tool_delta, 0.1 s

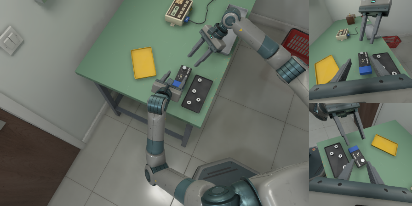R 139 969 617, -54 81 -25, -47 -4 88, 50. L 52 981 529, 35 54 77, 90 3 -43, 73. Camera 1088, -5 93 37, 100 6 0

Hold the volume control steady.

R505513524509490493500 L498510542499494498500
